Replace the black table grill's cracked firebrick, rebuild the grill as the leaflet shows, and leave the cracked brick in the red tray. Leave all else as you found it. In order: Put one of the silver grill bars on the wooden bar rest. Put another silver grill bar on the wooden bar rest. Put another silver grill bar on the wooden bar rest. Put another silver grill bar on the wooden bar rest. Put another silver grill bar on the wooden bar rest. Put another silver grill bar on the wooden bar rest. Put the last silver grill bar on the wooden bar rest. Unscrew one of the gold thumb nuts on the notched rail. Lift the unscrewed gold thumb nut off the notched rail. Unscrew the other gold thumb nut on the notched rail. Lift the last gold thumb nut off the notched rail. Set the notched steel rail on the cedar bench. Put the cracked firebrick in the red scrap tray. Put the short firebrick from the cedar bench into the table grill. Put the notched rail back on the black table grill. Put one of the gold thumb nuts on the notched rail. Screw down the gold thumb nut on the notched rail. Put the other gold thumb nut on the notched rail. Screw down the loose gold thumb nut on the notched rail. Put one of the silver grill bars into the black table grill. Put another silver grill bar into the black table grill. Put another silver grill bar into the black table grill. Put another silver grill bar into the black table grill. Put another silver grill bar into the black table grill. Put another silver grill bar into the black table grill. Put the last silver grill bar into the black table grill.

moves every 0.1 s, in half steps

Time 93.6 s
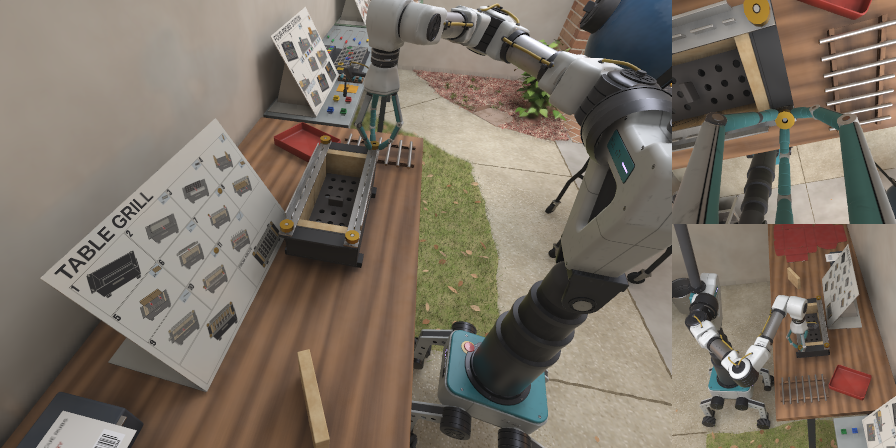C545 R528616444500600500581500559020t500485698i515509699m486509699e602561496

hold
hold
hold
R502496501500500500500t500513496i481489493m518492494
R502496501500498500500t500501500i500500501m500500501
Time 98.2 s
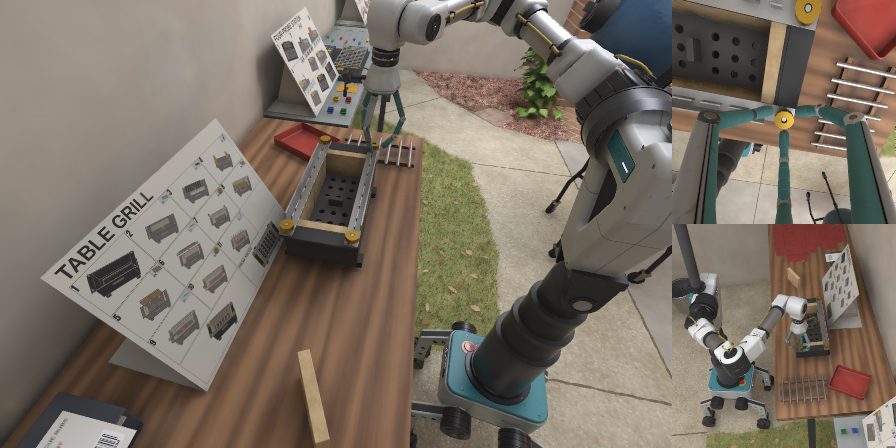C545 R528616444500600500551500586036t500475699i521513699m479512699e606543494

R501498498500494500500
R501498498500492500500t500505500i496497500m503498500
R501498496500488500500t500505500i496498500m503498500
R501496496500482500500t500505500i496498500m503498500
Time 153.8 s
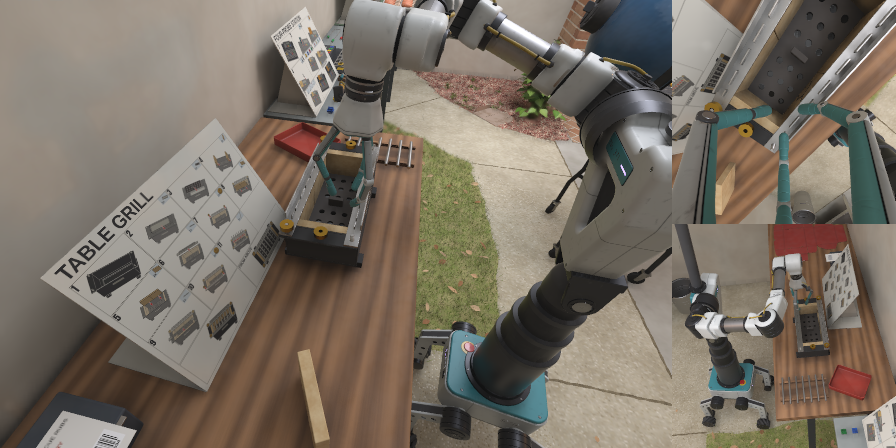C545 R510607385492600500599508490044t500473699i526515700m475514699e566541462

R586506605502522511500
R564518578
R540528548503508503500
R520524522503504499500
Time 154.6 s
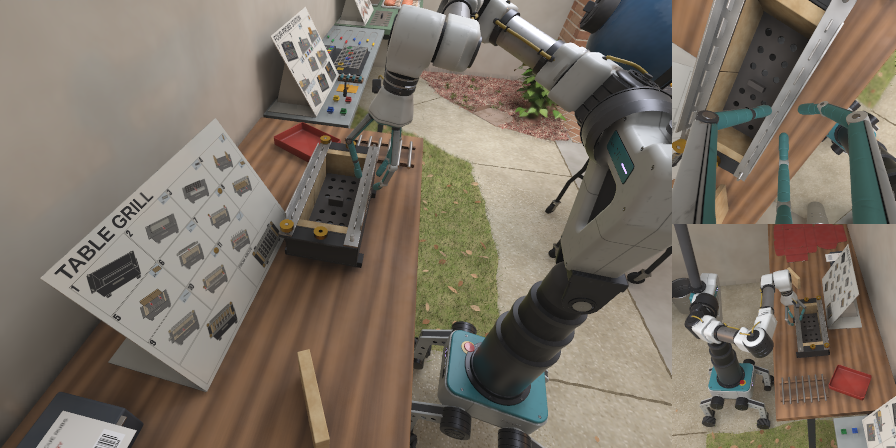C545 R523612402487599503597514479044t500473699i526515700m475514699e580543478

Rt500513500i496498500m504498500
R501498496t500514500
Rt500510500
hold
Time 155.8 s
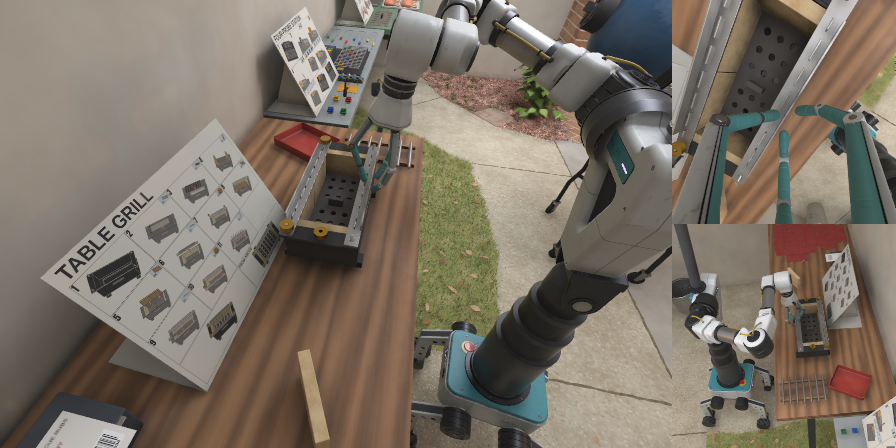C545 R522614403487599503597513479029t500487699i522513700m479512699e580544479

R500528500
R501520496
hold
hold
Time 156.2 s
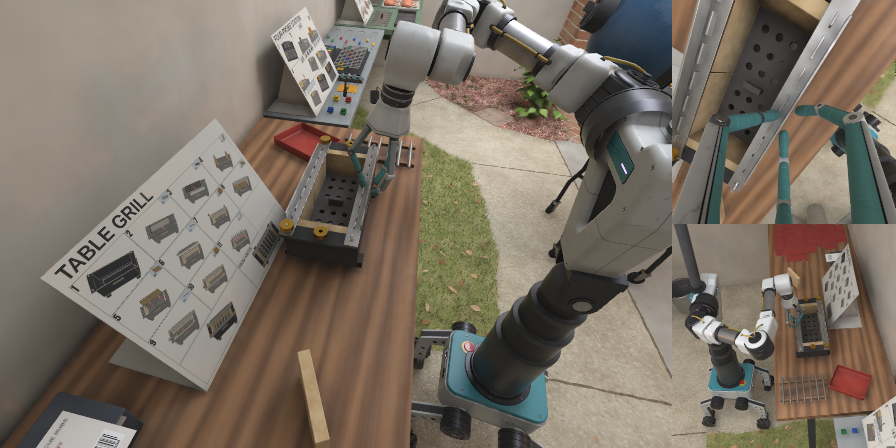C545 R522618403487599503597514479029t500487699i522513700m479512699e579547479

hold
hold
Ri481489496m520489495
Rt500521494i478487492m522488493
Rt500525491i478487492m521488493
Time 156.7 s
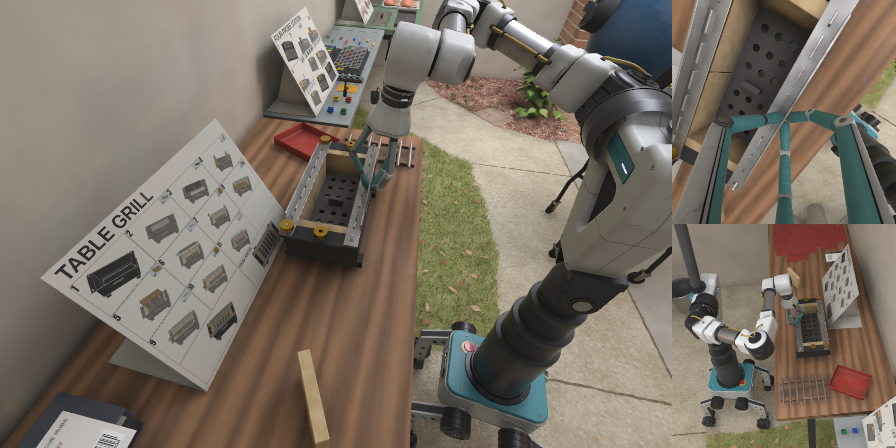C545 R523618403487599503597514479001t500494698i506506696m495506695e579547479

Rt500519492i479486489m519486490
Ri481483488m519483488
hold
R501496498
hold
Ri482484489
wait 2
R501494498
R499492497
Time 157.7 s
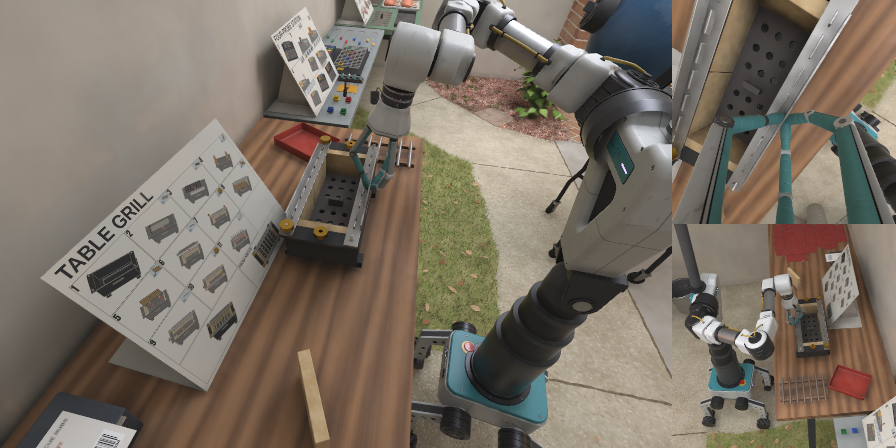C545 R523618403487599503597513479000t500494698i504505695m496505695e579547479

R499488497
R499482497
R501478496
R501476496e508482501
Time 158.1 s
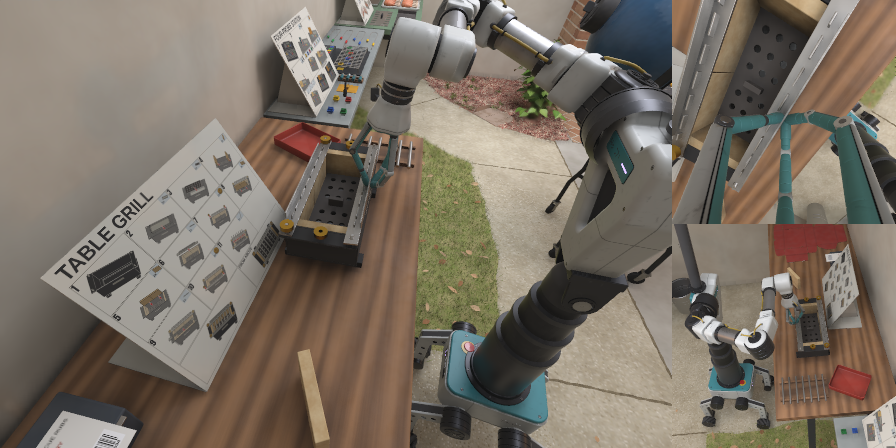C545 R522616403487599503597513479000t500494698i504505695m496505695e579546479

R501474496e508482501
R501472496
R501472498m518484489
R501476498
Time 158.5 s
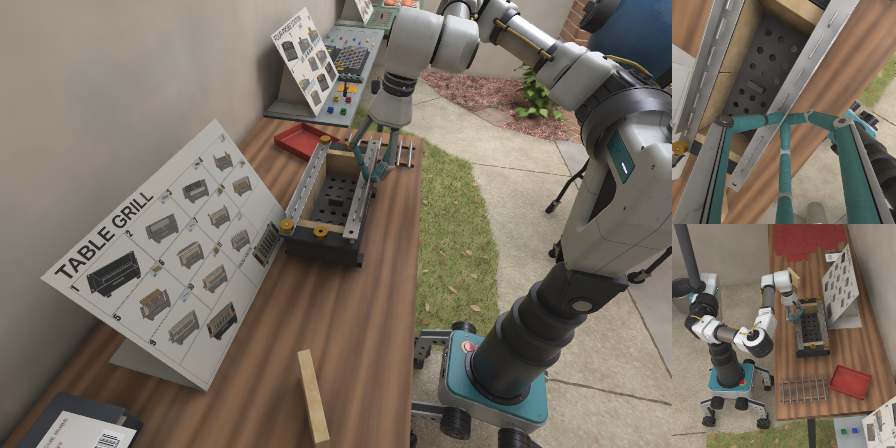C545 R522612403487599503597514479000t500493698i504504695m496504694e580543478

hold
R501490496
R501492496
hold
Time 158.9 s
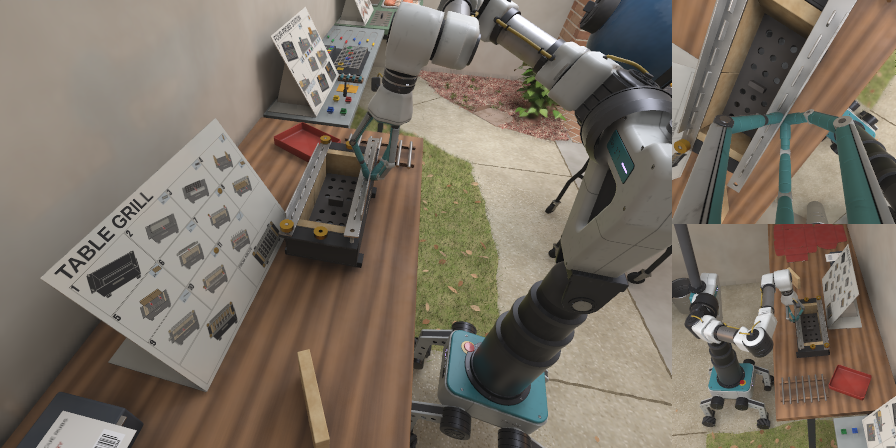C545 R522611403487599503597513479000t500493698i504504695m496504694e580542478

hold
hold
R507474487
R513454475
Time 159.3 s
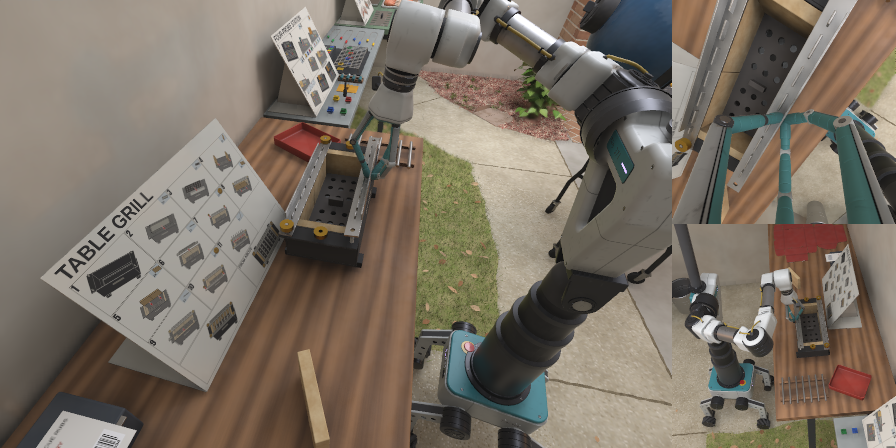C545 R523610402487599502597513479000t500493698i504504695m496504694e580542478

R529452442499500502500
R545468410
R554498390e459474447
R555526388e454486445
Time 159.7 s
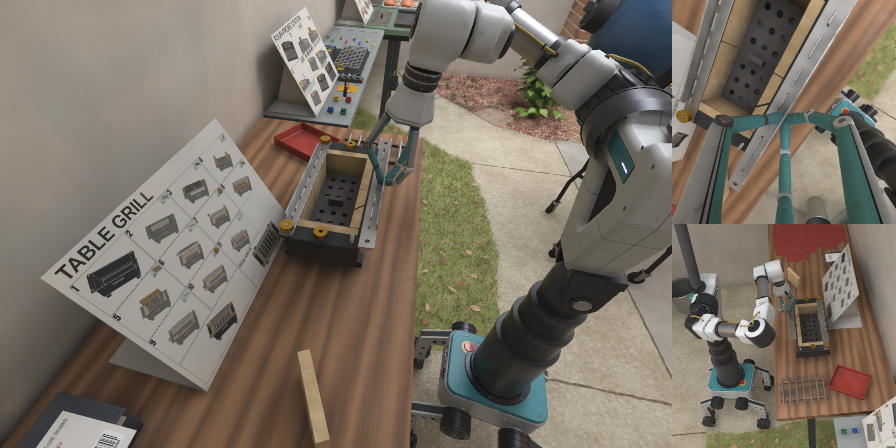C545 R529606388486599502597514479000t500493698i504504695m496504694e576537471

R549562403498502499500e453510454
R541590419e453532464
R534610436496502501500e454552469
R530616445e453558471
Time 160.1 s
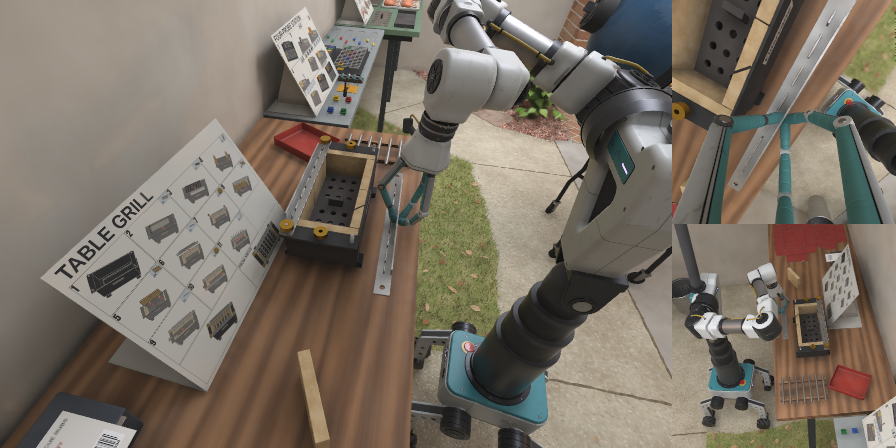C545 R535619375486599502597514478000t500493698i504504695m496504694e567540463

R526616452
R522610461
R516592474
R509570486
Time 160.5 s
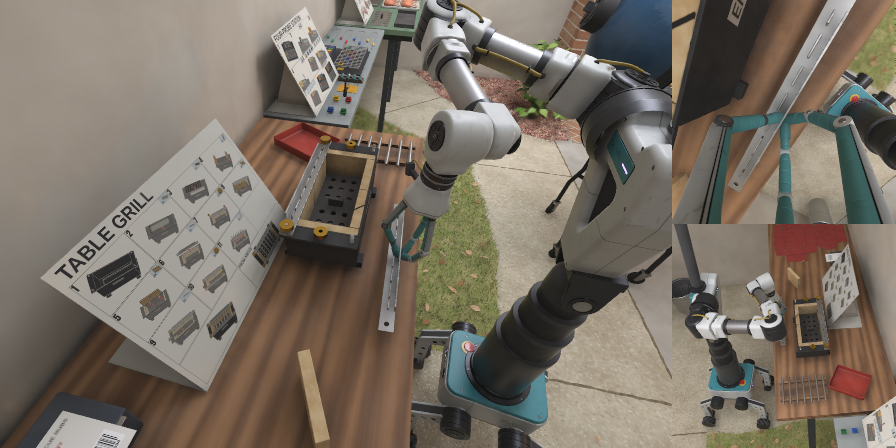C545 R539640369486599501597513478000t500493698i504504695m496504694e560551458

R505546493
R503528497
R501512496
R503504499
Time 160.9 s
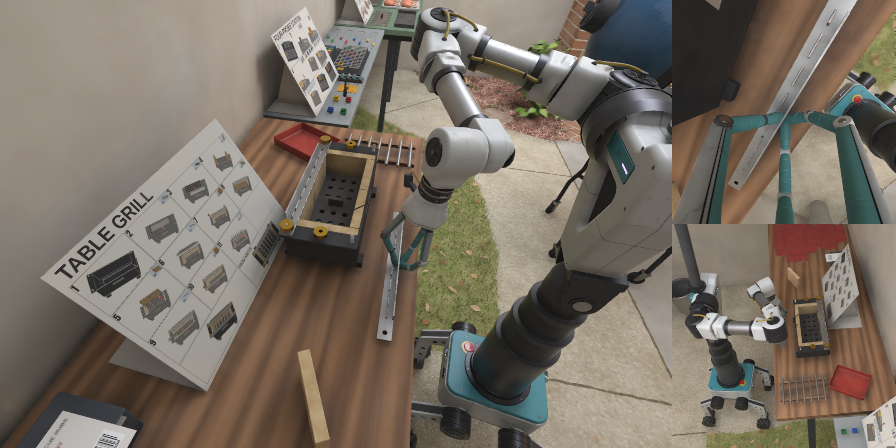C545 R539646368486599500597514478000t500493698i504504695m496504694e558555457

hold
hold
hold
Rt500494502i501497500m498497501
Rt500490503i509503503m490503504
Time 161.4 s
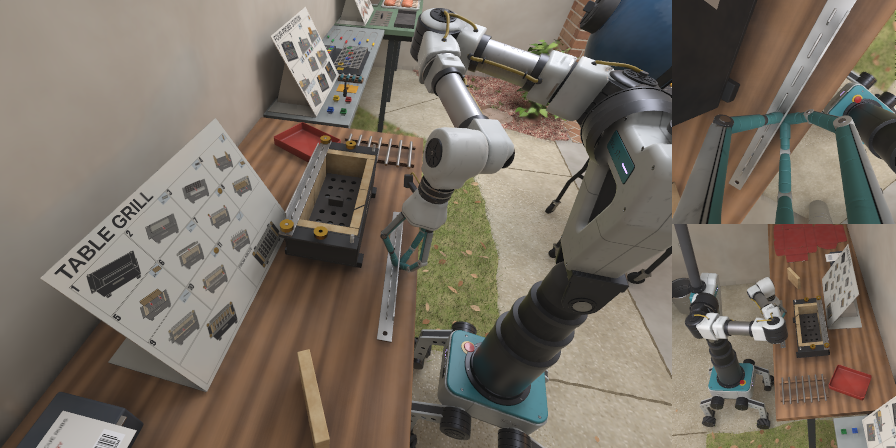C545 R539646368486599500597514478000t500492699i505503695m496503694e558556457

Rt500488504i511506504m488505505
R501498498t500495502i514508505m486509505
Rt500503499i507504502m494504502
Rt500511496i502501501
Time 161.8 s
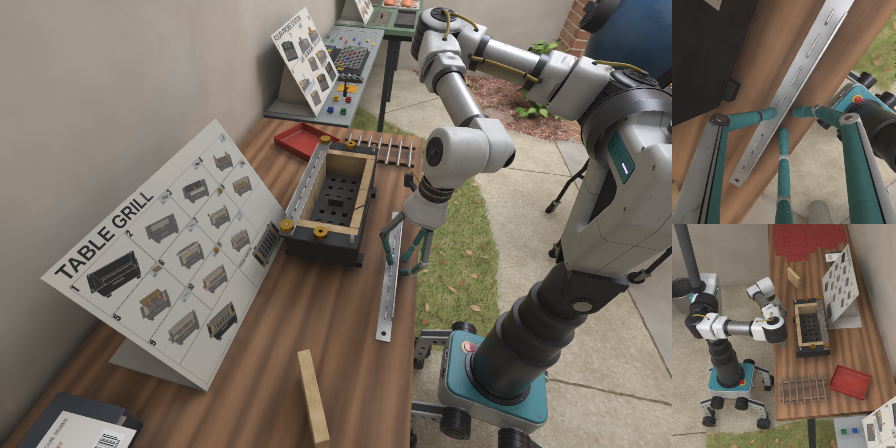C545 R539645368486599500597514478027t500483702i519510700m481511700e559556457

Rt500516494m501499499
Rt500509497
Rt500502500i499500500
Rt500495502
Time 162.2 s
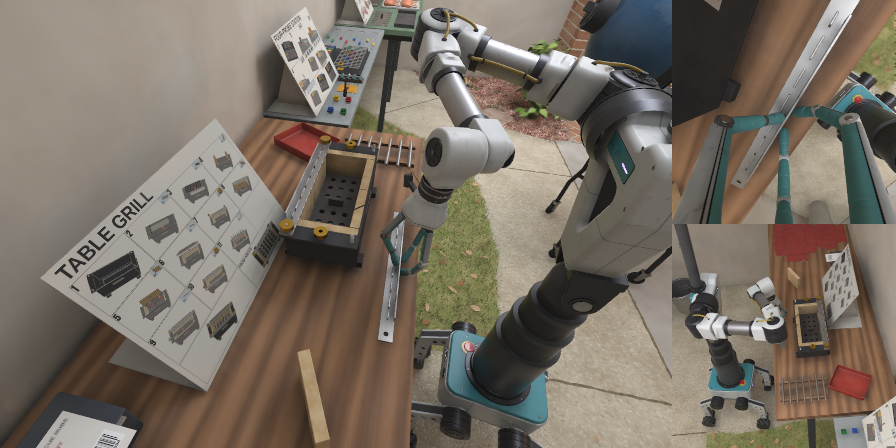C545 R539646368486599500597514478018t500494698i518510700m482510699e559556457

Rt500490504
Rt500493502
Rt500498500
Rt500503498
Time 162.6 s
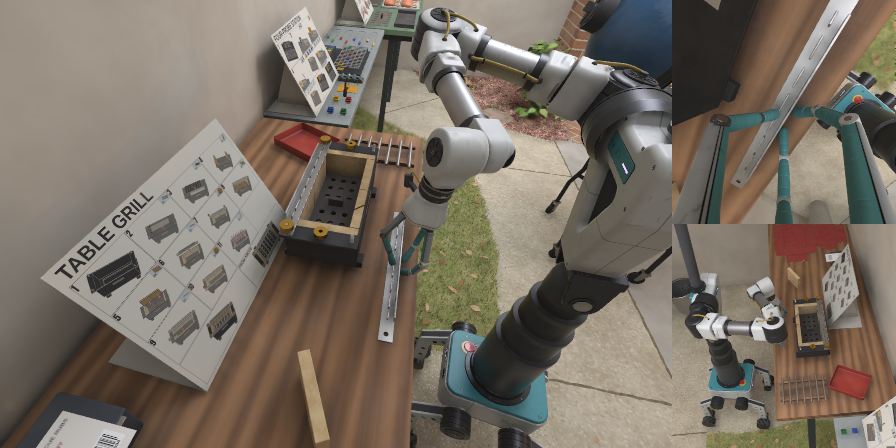C545 R539646368486599500597514478023t500487700i517510700m482510699e559556457

R501488498t500505498
R501470496
R498444499t500501500
R495422502501500498500t500499501
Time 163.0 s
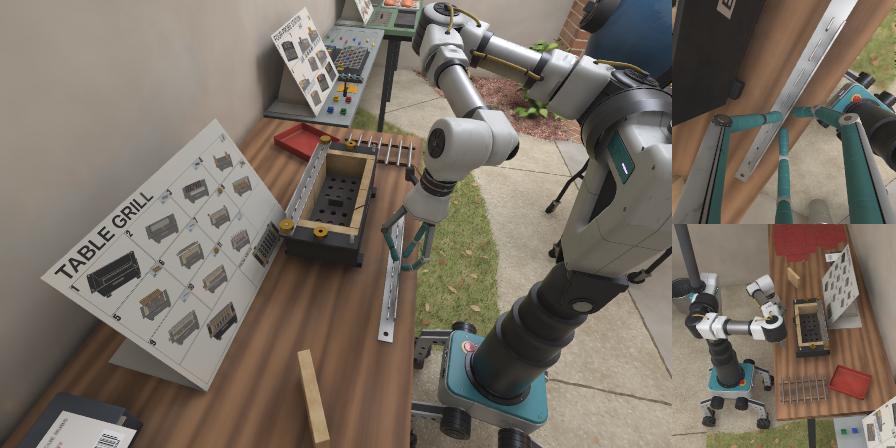C545 R539640368486599500597514478020t500491699i517510700m482510699e559553457

R483398511499500491500t500498501
R469374523498500482500
R449362537497498473500e536442525
R433362551496498469500
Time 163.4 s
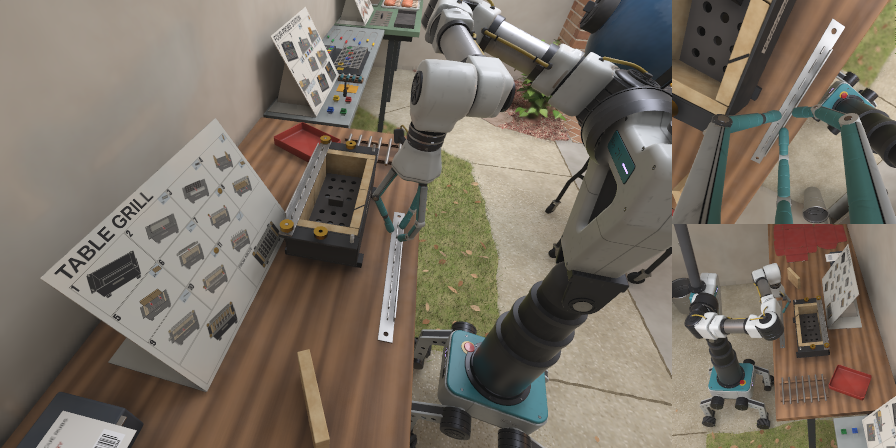C545 R533620373496600499598504478021t500489699i517510700m482510699e564544460

R418390562496498469500
R406436575497498471500
R415488567497498478500
R441528547499498485500e487532500
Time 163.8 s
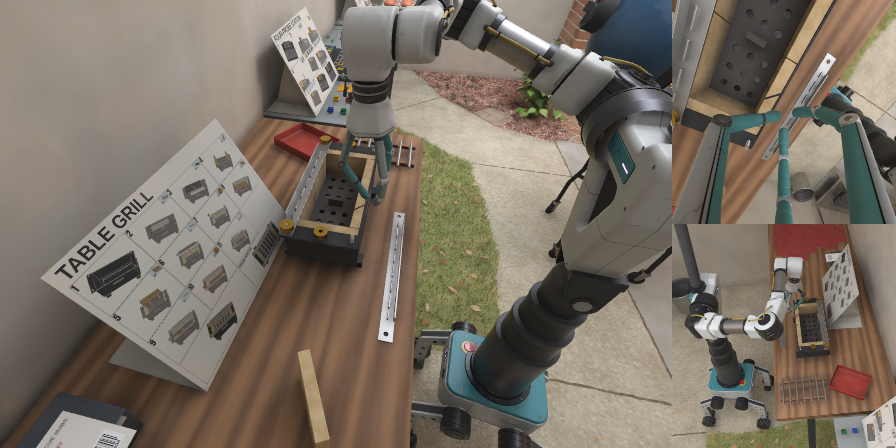C545 R520610385512599496597487479021t500489699i517510700m482510699e565543462

R471538522
R492528506
hold
R501504498
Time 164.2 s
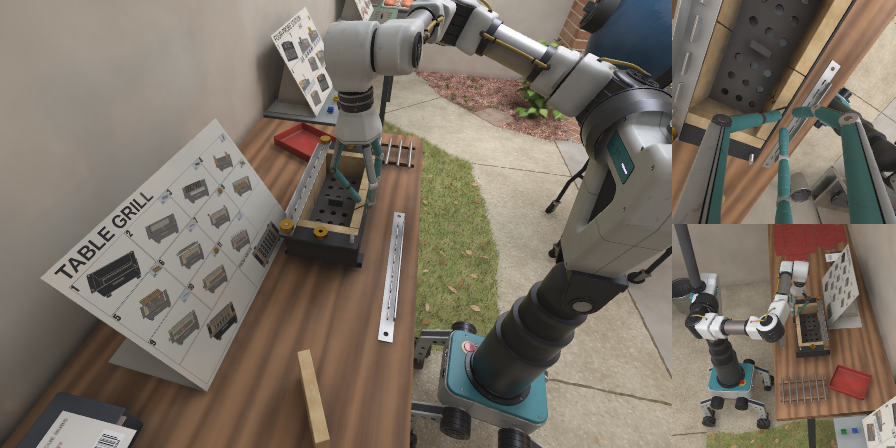C545 R517615387514599497597485480021t500489699i517510700m482510699e564546461

hold
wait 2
R501508498
R501518498
R501522498
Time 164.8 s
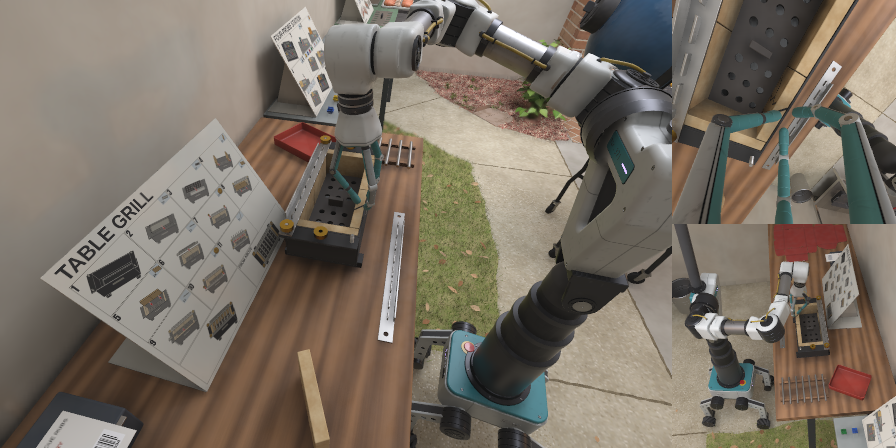C545 R517616387514599497597486480021t500489699i517510700m482510699e563547462

R501518498
R501512498
R501508498
R498504499
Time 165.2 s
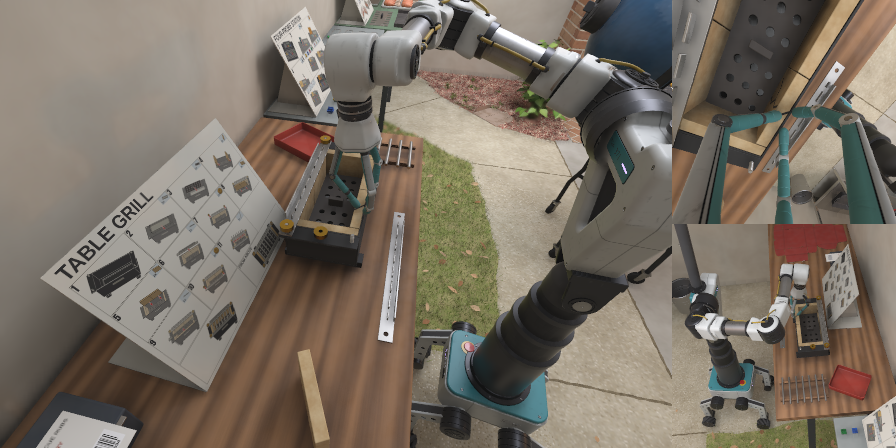C545 R517619387514599497597486480021t500490699i517510700m482510699e563548462

R494504500
R491502501t500497501
R489502500t500495502
R489502500t500492503
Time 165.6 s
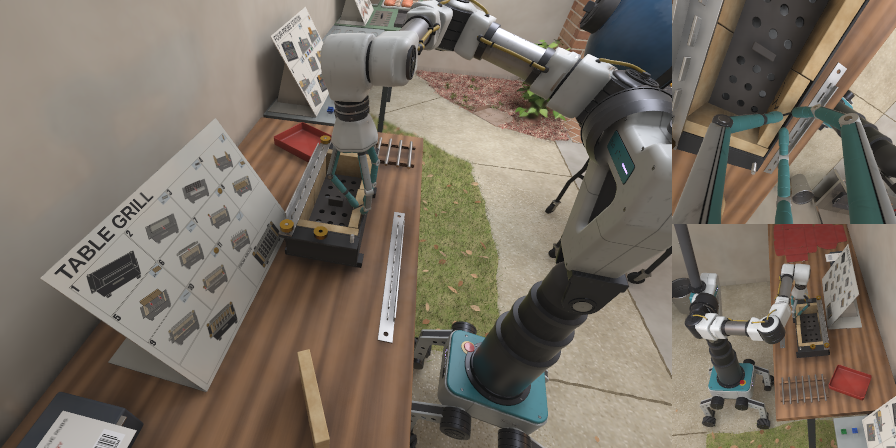C545 R516619387514599497597486480020t500491699i517510700m482510699e563549461

R492502499501500503500t500491504
R498504499504500514500t500490504
R505506498506500525500t500490503e520486522
R512510496508500537500t500492502
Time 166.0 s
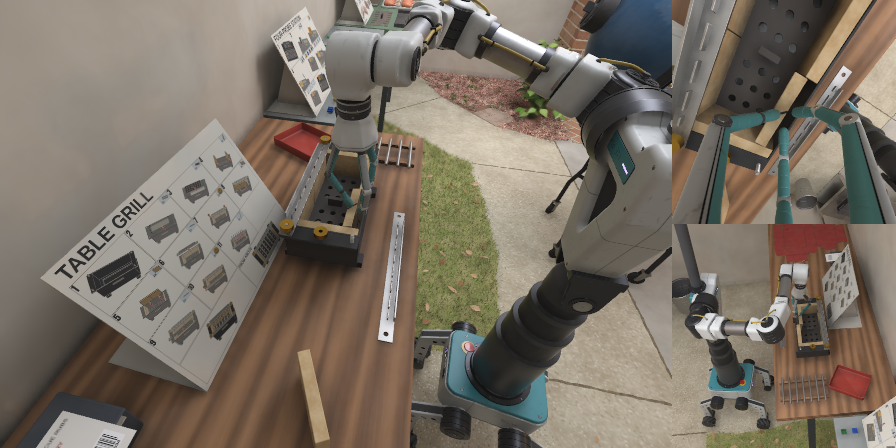C545 R514619388507600498598493479023t500486701i517510700m482510699e564547463

R514510496511500542500t500496501
R514510496510500544500t500502499
R512510496510500544500t500507497
R513508494509500541500t500512495
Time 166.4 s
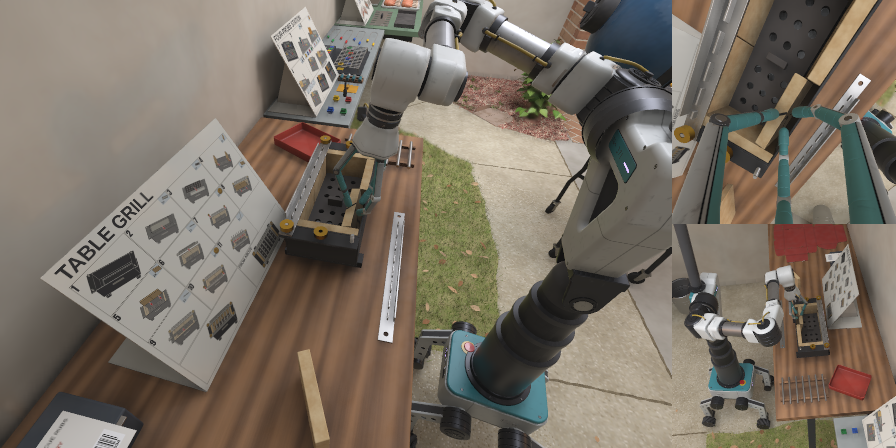C545 R514620388482598504596519480023t500486700i517510700m482510699e568545467

R513506494508500537500t500513495
R510504495504500525500t500509498
R506504496t500502502i500501500m501501501
Rt500494505i500502499
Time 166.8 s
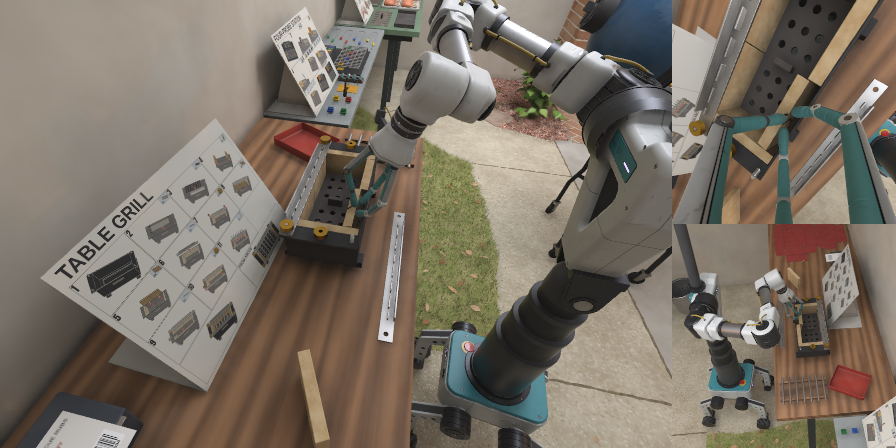C545 R514620388465593507591536480016t500497697i517509700m483510699e570545469

Rt500486506
Rt500483505i500502499
Rt500485502i501503500m500502499
Rt500497499i502505502m499504499
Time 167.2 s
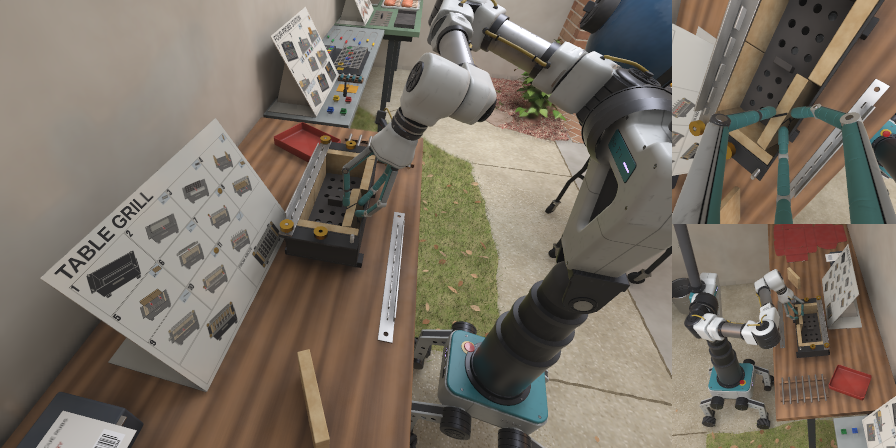C545 R514620388465593507591536480026t500478703i516509698m484508699e570545469

Rt500491496i503506503m498506499
Rt500491497i503507505m497507501
Ri503508504m496507502
Rt500498500i503508504m495507503
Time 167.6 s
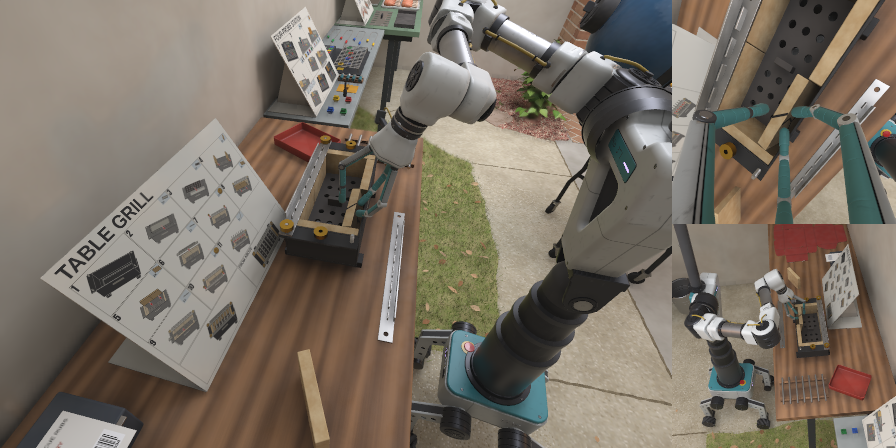C545 R514620388465593507591536480034t500468700i517510701m483510699e569545469

Ri504508502m496506504
Ri504508500
hold
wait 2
Ri499499498m502499497
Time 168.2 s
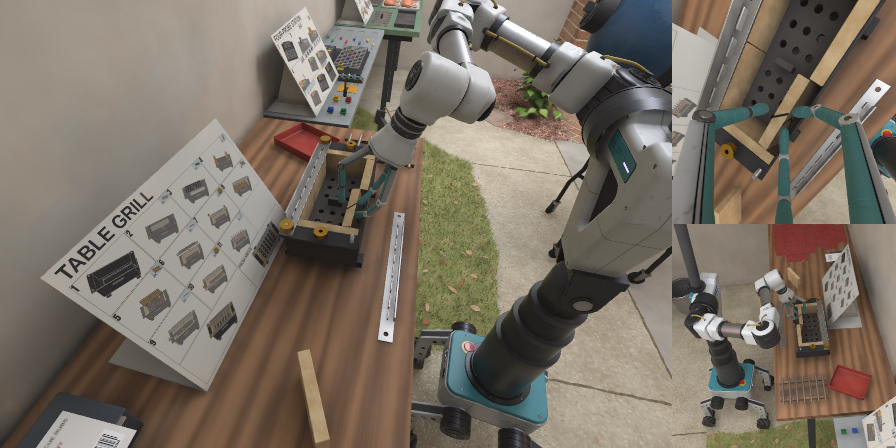C545 R514620388465593507591536480036t500468700i518510700m482511701e570545469

Rm503498496
Ri499499498m503499496
Ri499502499m502502497
Ri500505501m500504500
Ri501508503m497506504
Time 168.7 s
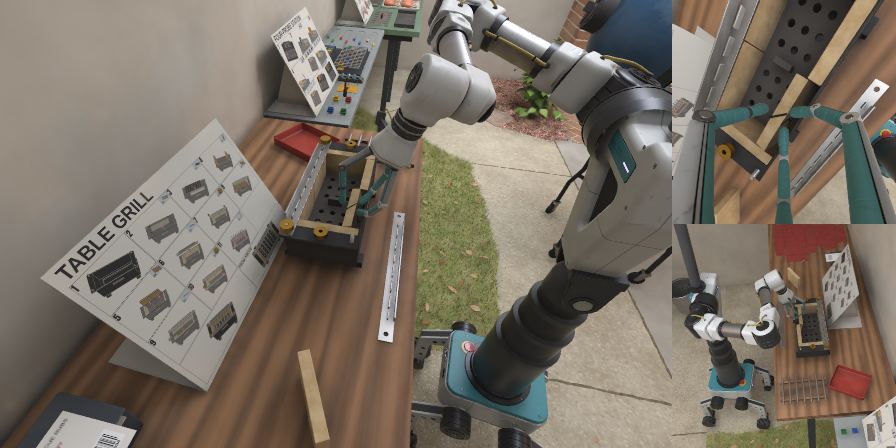C545 R514621388465594507591535480031t500468700i516507698m485508696e569545469

R497496497500500489500
R494498500495500477500i501502501m497501503
R490500499493500466500i502502501m496501503
R489502500491500459500i502502501m496501503
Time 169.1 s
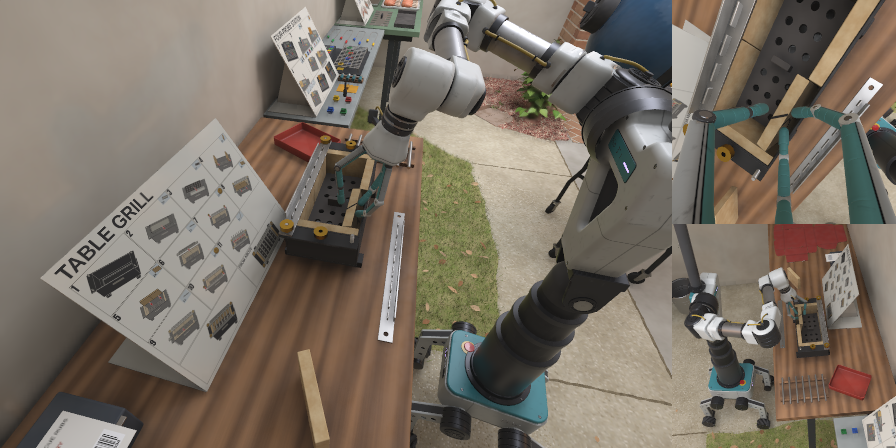C545 R514621388475597505595525480034t500468700i517509699m483509700e569545468

R487504500490500456500m496502502
R490506499491500454500i501502500m499502500
R490508499489500458500i501501499m501501497e475518474
R492508497492500463500i500501499m503501496e478516477
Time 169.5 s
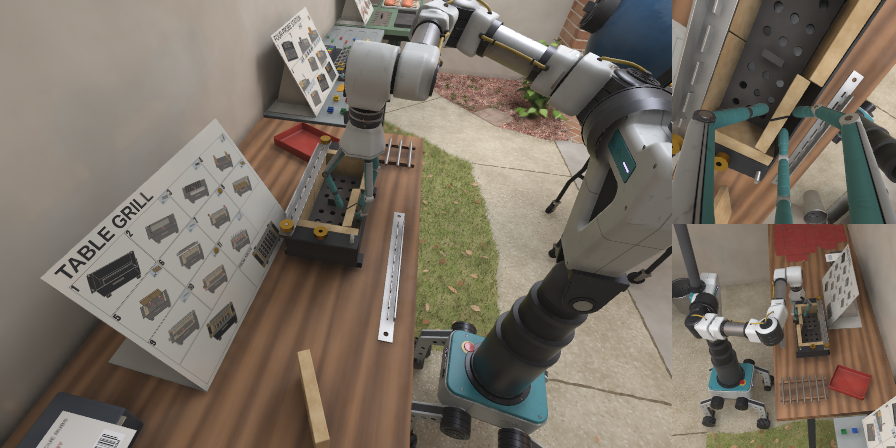C545 R514622388501600500598499479037t500468700i518510700m481510700e565548464

R494506498494500470500i499500498m505501495e479514476
R497504497495500477500i498500499m502500499
Ri498500500m499499502
Ri500500501
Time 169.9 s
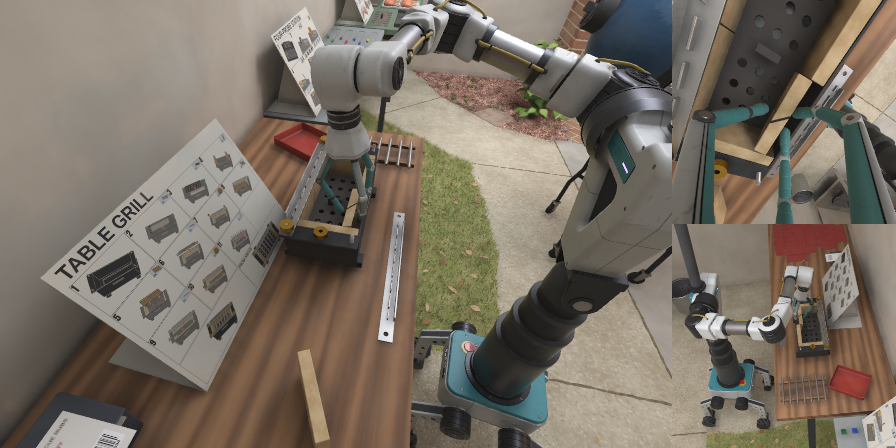C545 R514623388516599496596483479034t500468700i516510698m484510698e562550460

hold
R503498499500500500500i501500501
hold
Ri501500501
hold
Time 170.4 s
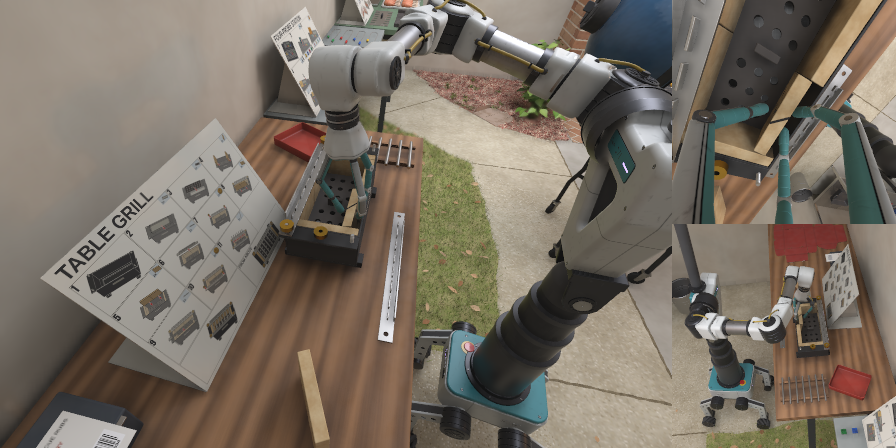C545 R514623388517598496596483480034t500468700i517510700m483510699e562550460

Rt500504500i498499500m501499501
Rt500506500i495498500m503498501
R503500497t500506499m504498500
Rt500506500i495497500m505497500
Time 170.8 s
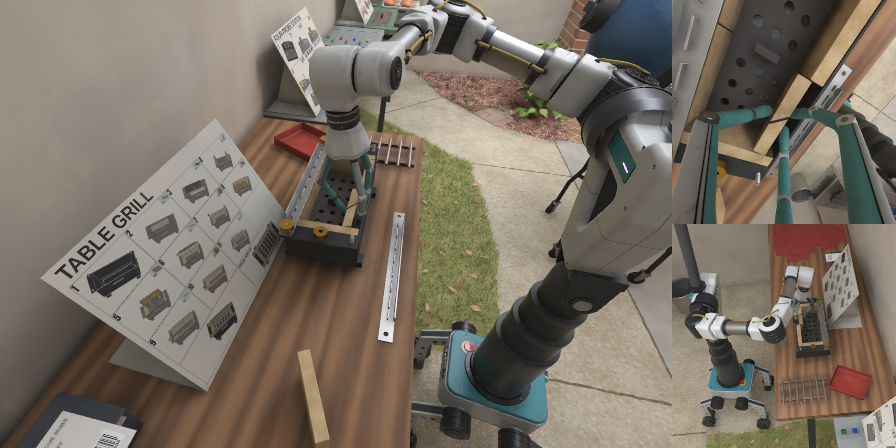C545 R514623388517598496596483480025t500475699i513508700m486508700e562550460

R506498496t500506500i495497500m505497500
Rt500505500i499499500m505497500
Rt500500499m506496499
Rm506496499
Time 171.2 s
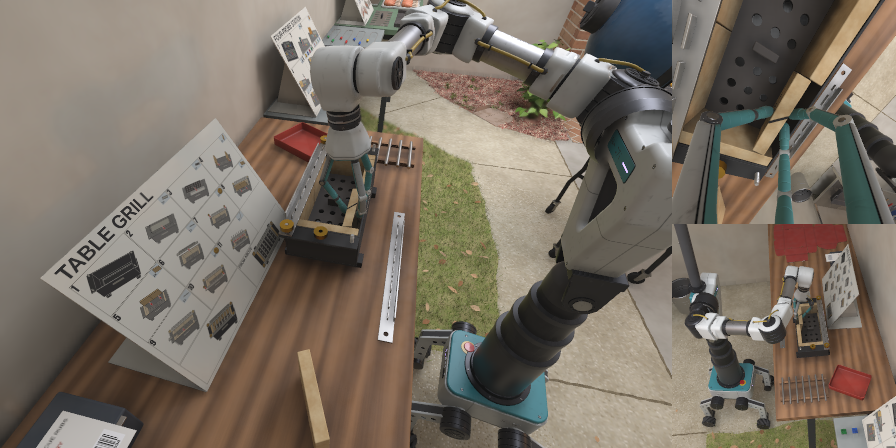C545 R514623388517598496596483480019t500476700i512506700m491506700e562550460

Rm506496499
Rt500501500m505496500
Rt500501500m505496499
Rt500516495i479489491m520487490
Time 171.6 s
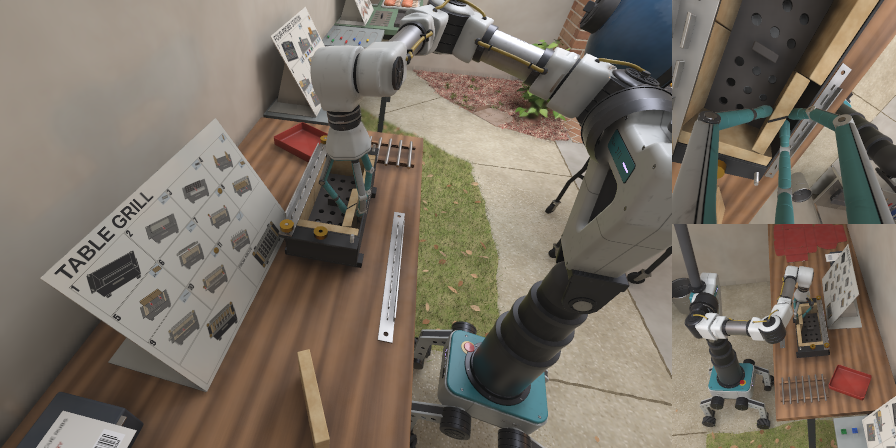C545 R514623387517598496596483480017t500475700i511506700m495505700e562550460

Rt500533487i460478477m538477475
Rt500545479i452471466m547470462
Rm546470463
Rt500542481i453471466m547469463
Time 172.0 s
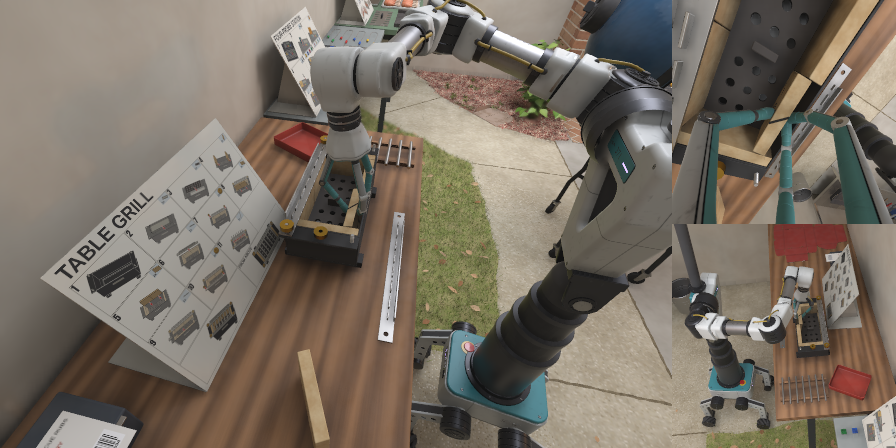C545 R515624387517598496596482479009t500479698i505505697m499505699e562550460

R501496498
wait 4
R501494498
hold
hold
R499486497
R498478499
R496466499
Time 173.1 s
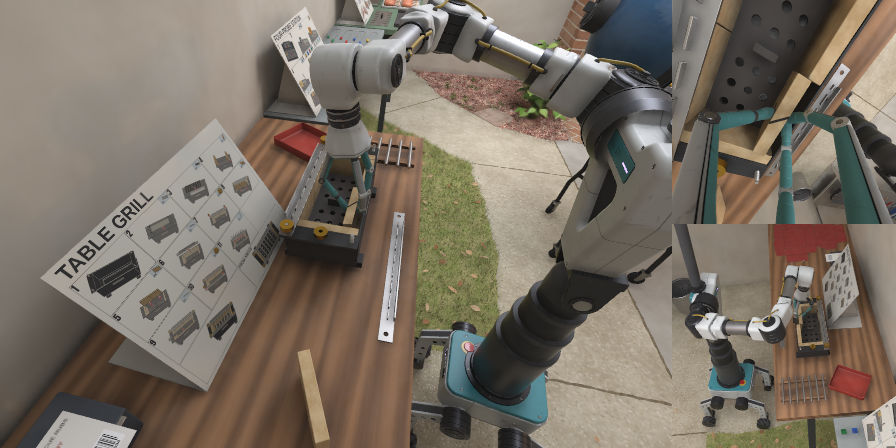C545 R514622388517598496596482479009t500479698i505505698m499505699e562550460

R494458498
R494450500
R492440499
R492428499e504466489
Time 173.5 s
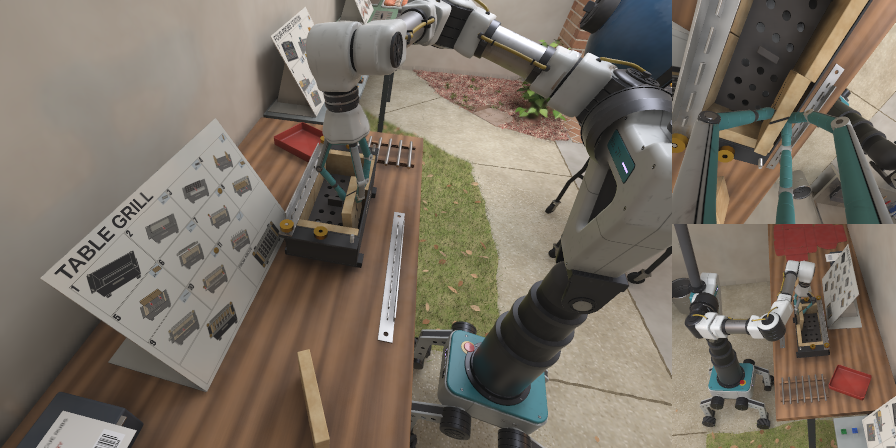C545 R513614388517598496596483479009t500479697i505505698m499505699e562547459

R492416499e503458484
R494404498e506454483
R496398505e509454486
R489400530500506500500e517460500
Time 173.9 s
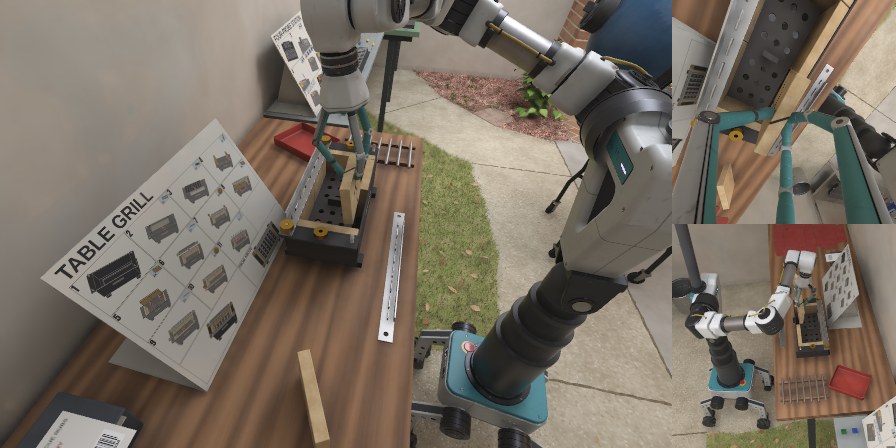C545 R511601389517599496596483480009t500479697i505505698m499505699e563539457

R480412563502516501500e524470515
R468440597501534503500t500541482e530484534
R462468618501550503500e534496546
R459488628503562503500e541504553
